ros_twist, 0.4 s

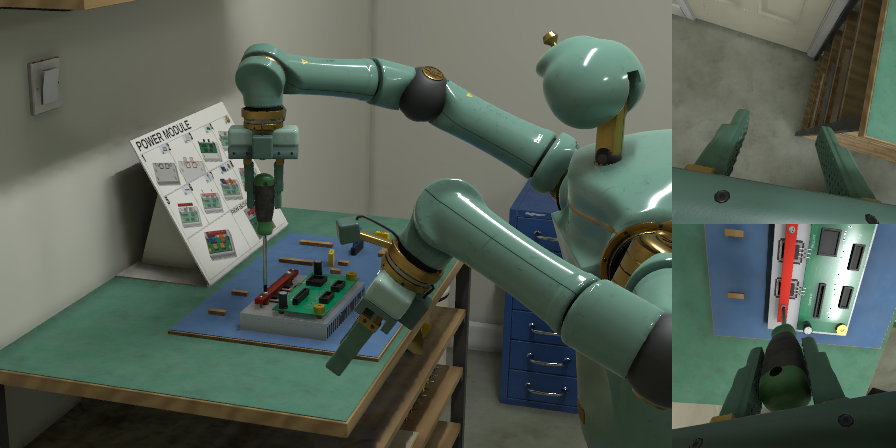R 662 -188 217, 0 3 -100, -100 -5 0, 33. L 516 348 182, 54 -11 -83, -21 -98 -1, 60. Camera 491 1568 702, 3 -96 -29, -100 -3 1

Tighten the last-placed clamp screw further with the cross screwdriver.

right_twist: {linear: {x: -0.006, y: 0.000, z: 0.000}, angular: {x: 0.01, y: 0.01, z: -2.14}}
right_gripper: {position: 0.023}
left_twist: {linear: {x: 0.000, y: 0.000, z: 0.000}, angular: {x: 0.00, y: 0.00, z: 0.00}}
left_gripper: {position: 0.060}
